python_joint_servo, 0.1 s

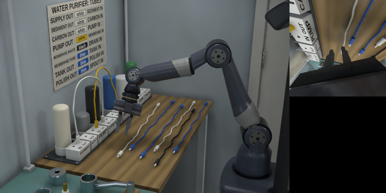R joints -15 32 70 25 67 69, 557 219 873, 10 43 -90, -88 -39 -28, 26. Torso joints 300. Base. Camera -53 1498 1526, 35 -87 -34, -93 -37 0
arm.servo_j([-0.254, 0.566, 1.229, 0.437, 1.164, 1.211])
arm.gripper.move(0.026)
torso.move(0.300)
base.move(0.000, 0.000, 0.000)

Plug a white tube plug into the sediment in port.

arm.servo_j([-0.213, 0.602, 1.276, 0.653, 1.186, 1.293])
